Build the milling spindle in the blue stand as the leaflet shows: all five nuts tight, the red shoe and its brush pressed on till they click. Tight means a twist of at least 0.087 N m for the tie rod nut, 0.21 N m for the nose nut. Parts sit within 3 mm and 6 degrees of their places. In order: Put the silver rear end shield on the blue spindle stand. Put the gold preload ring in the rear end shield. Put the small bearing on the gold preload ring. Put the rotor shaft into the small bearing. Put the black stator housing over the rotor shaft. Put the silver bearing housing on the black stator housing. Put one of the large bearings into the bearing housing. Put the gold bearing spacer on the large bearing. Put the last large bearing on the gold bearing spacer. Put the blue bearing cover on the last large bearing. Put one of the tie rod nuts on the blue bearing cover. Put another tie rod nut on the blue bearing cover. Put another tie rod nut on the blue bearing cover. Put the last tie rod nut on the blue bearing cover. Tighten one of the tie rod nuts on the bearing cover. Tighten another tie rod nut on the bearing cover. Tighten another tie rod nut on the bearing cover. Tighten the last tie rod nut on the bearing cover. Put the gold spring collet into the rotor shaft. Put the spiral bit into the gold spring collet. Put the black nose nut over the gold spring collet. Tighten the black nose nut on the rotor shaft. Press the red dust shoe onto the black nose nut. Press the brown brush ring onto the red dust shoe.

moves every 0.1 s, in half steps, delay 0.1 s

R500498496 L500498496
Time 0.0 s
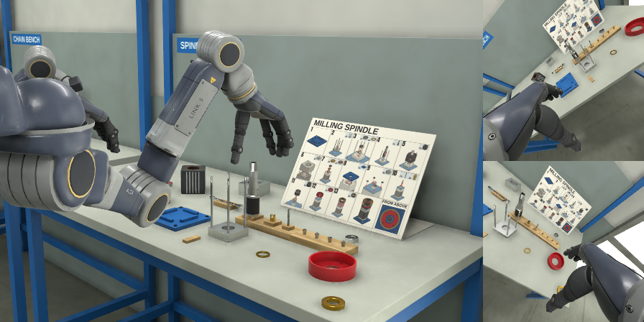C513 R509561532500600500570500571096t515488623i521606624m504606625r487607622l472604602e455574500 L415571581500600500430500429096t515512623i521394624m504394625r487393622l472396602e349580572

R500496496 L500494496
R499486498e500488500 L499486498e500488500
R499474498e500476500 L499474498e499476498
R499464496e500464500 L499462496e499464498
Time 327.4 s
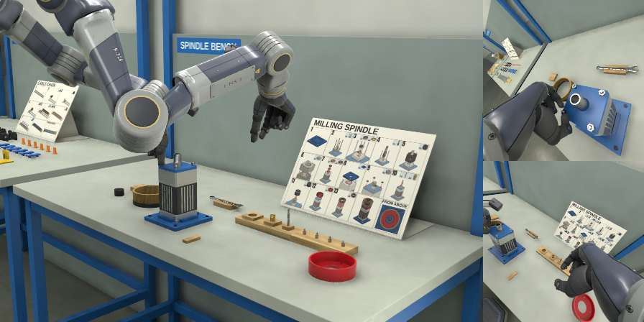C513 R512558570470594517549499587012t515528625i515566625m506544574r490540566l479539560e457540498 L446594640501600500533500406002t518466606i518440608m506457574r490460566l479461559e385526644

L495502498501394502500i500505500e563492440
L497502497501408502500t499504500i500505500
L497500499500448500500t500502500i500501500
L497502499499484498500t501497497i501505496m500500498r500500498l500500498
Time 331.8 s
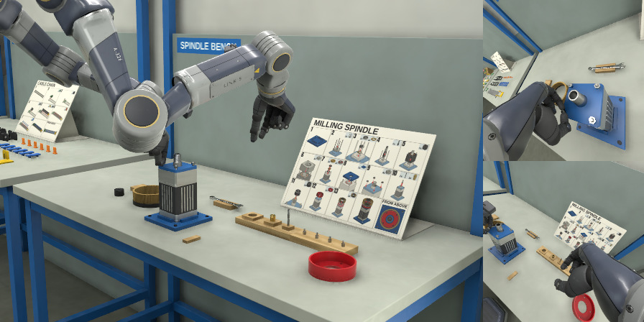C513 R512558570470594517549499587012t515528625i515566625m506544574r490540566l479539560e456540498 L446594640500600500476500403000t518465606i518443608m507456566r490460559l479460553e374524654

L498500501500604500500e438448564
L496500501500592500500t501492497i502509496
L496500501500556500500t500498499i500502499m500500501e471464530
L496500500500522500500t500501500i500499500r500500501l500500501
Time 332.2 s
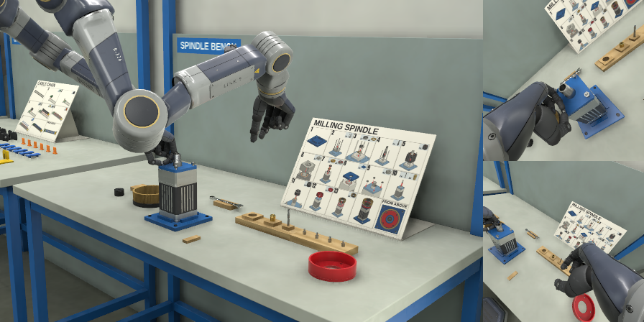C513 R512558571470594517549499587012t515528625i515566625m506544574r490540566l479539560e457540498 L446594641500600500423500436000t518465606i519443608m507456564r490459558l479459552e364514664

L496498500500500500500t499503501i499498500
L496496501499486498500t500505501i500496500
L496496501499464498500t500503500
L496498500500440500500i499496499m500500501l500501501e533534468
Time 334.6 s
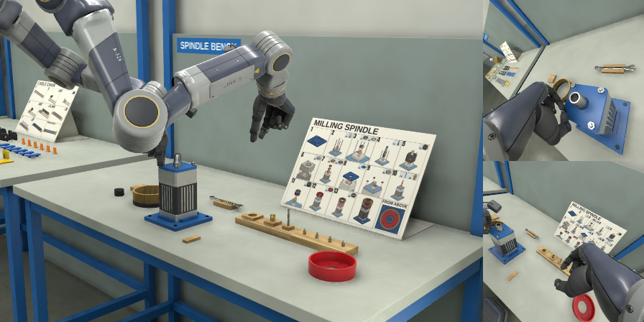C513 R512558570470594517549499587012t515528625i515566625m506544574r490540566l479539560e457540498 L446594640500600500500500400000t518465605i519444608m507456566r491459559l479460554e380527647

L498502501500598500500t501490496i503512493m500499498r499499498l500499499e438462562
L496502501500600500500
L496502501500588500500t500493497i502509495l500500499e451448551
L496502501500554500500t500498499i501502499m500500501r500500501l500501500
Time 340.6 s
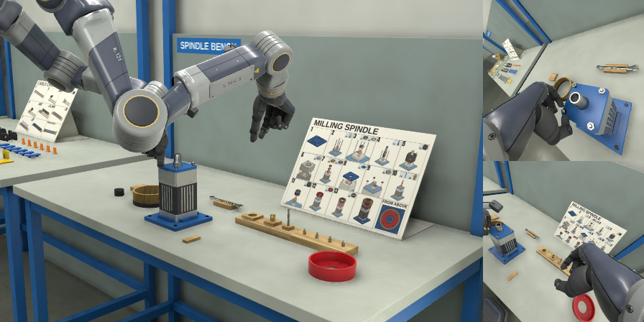C513 R512558570470594517549499587012t515528625i515566625m506544574r490540566l479539560e456540499 L446595640500600500512500401007t518469607i518437608m506456574r490460566l479461560e380529646

L497506499i500505500
L497506499i501505501
hold
Lt500499500i500504501
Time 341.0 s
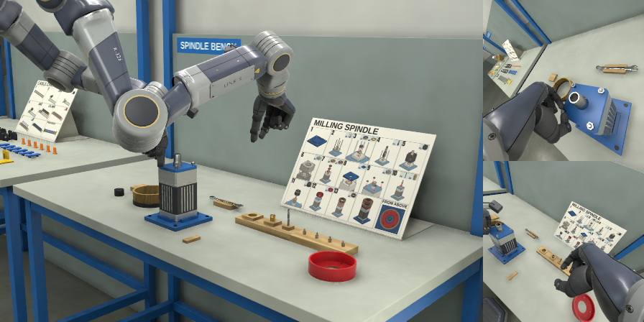C513 R512558570470594517549499587012t515528625i515566625m506544574r490540566l479539560e456540499 L446595640500600501512501401000t518465607i519442608m506456574r490460566l479461560e380529645

L497506499500502500500t500499498i500503498
L497506499498518501500i500502498m500500499r500500498l500500499
L497506499498534501500t501496498i501503499m500500498l500499498e479492523
L496504500500540500500
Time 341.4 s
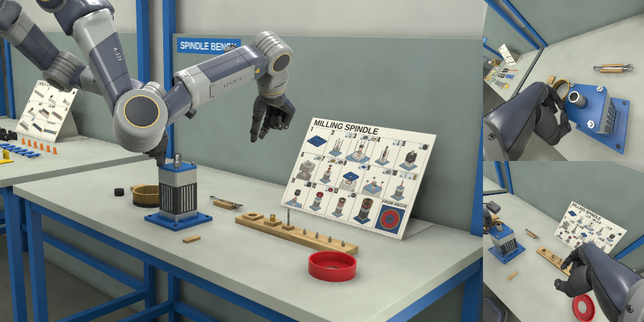C513 R512558570470594517549499587012t515528625i515566625m506544574r490540566l479539560e457540499 L446595640500600501498501400000t518465605i519444606m506456573r490460565l479461559e377528648

L497504499500542500500i500504500m500500498r500499498l500499498
L497504499498544501500t500495498i501505498m500500498
L497504499498540501500e474486527
L497506499498524501500t499494497i501506497m500500498r500500499l500500499
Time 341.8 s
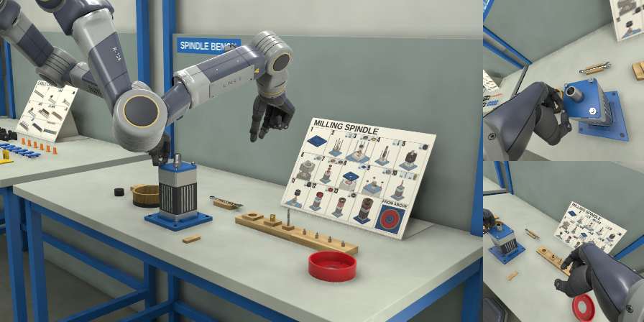C513 R512558570470594517549499587012t515528625i515566625m506544574r490540566l479539560e457540499 L446595640500600501468501405000t519465606i519443607m506456571r490459563l479460557e371526654

hold
Lt499492497i501508497r500500498l500500499
L497504497500500500500
Lt500491496i502509496m500500499
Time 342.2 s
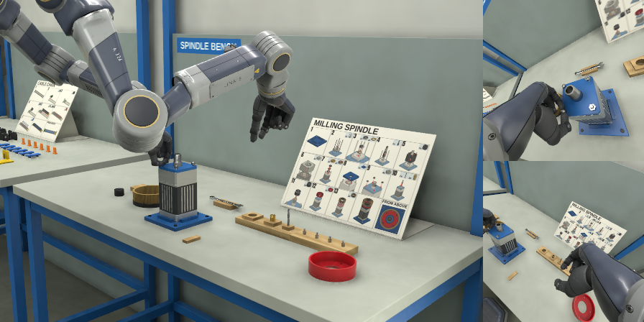C513 R512558570470594517549499587012t515528625i515566625m506544574r490540566l479539560e457540499 L446595640500600501464501407000t518465606i519443608m506456569r490459561l478460556e370525655

hold
Lt500493496i501508496l500500499
Lt500498499i500503499l500500499
Lt500501500i499499500m500500501l500500501
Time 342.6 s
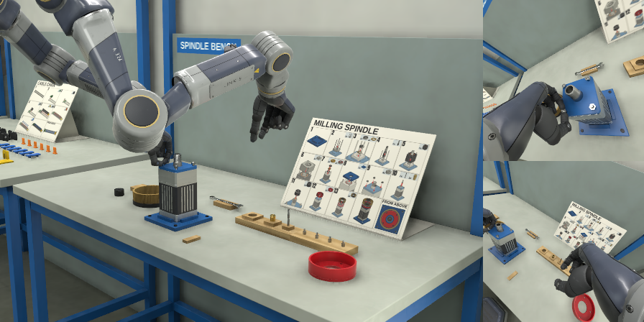C513 R512558570470594517549499587012t515528625i515566625m506544574r490540566l479539560e457540499 L446595640500600501464501407000t518465606i519443608m506456569r490459561l478460555e370525655

Lt500502500i500498500l500500501
Lt500504502i499496500
L497504499t500505501i499495500
Lt500505501i499495501
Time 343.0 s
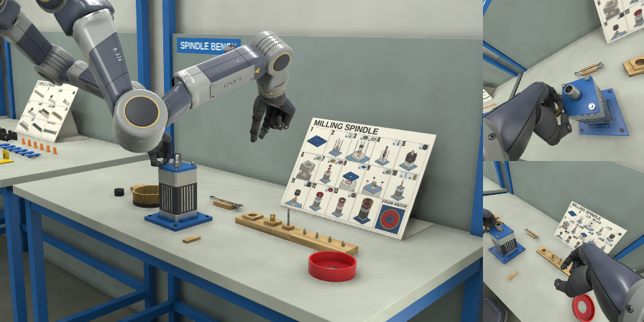C513 R512558570470594517549499587012t515528625i515566625m506544574r490540566l479539560e457540498 L446595640500600501464501407003t518467606i518441607m506456569r490459561l478460556e370525655

hold
L498502501t500504500i499497501
L498496501i499497502
L498492501t500499500
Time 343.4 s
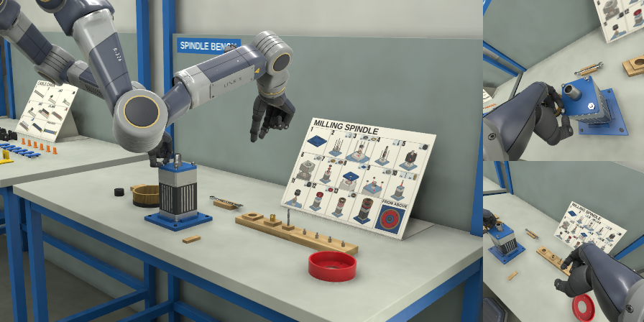C513 R512558570470594517549499587012t515528625i515566625m506544574r490540566l479539560e457540498 L446595640500600501464501407010t518472606i518437607m506456569r490459561l478460556e370525655

L496492501i500498501r500500501
Li500500499m500500502r500500502l500500501
Lm500500503l500500502
Lm500500504r500500502
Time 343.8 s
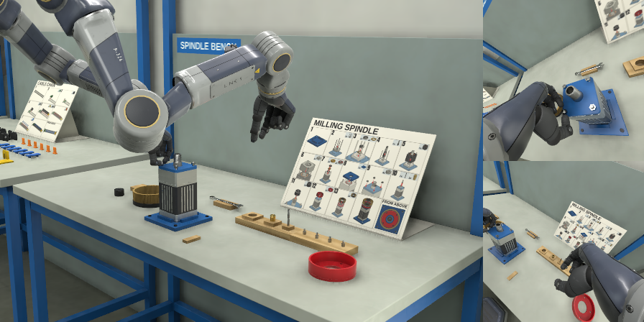C513 R512558570470594517549499587012t515528625i515566625m506544574r490540566l479539560e457540498 L446594640500600501464501407009t518470606i518436608m506456571r490459562l478460557e370525655

Lm500500502r500500502
Lt499500500m500500502l501500501
L497500499r500500502
hold
Ll500501501
L497500499r500501501
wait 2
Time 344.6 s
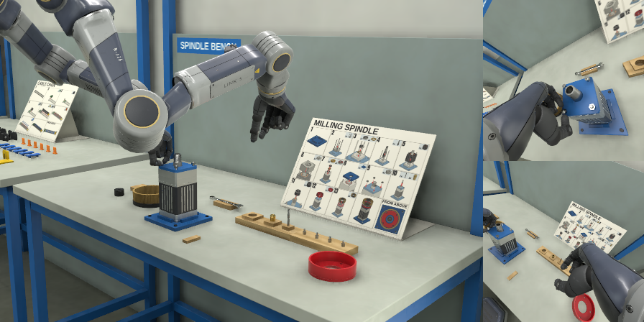C513 R512558570470594517549499587012t515528625i515566625m506544574r490540566l479539560e457540498 L446594640500600501464501407009t517470606i518436607m506457574r491460566l479461559e370525655

L496498500499474498500
L495498498499448498500e535516468
L494502496500438500500
L497502499500442500500
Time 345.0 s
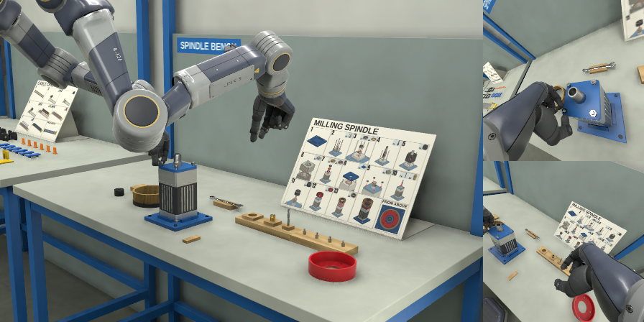C513 R512558570471594517549499587012t515528625i515566625m506544574r490540566l479539560e457540498 L445594640501600500494501400009t517470606i518436607m506456574r491460566l479461559e376528649

L497506499500464500500
L497506499500486500500t500496500i500504500
L496504501500498500500t500495500
L496504501i500504501
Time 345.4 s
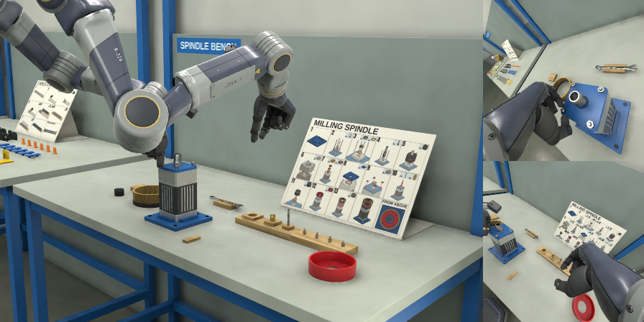C513 R512558570470594517549499587012t515528625i515566625m506544574r490540566l479539560e456540499 L446595639500600501511501401005t517467606i518439607m506456574r491460566l479461559e379530645

Li500504501
L497504499i500504501
Lt500499500i500504501
L497506497498504501500t500498500i500504501
L497506497498520501500t500502500i500500501e492494512
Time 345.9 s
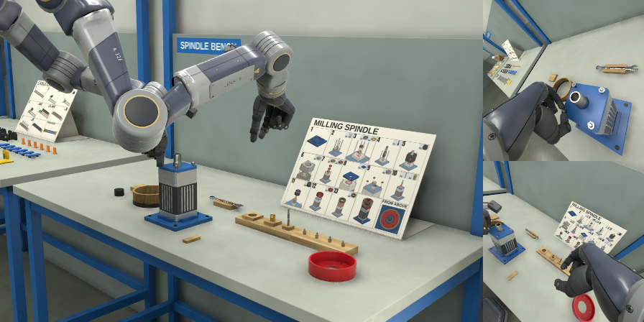C513 R512558570470594517549499587012t515528625i515566625m506544574r490540566l479539560e457540499 L445595640500600501511501401000t517465606i518443607m506456574r491460566l479461559e379529646

L497506497500536500500t501498498i501503498m500500499r500500499
L497506499500544500500t501497498i501504498m500500498r500499498l500500499
L499506498498546501500l500500498
L499504496498546501500t500496499m500500498r499499498e473486529
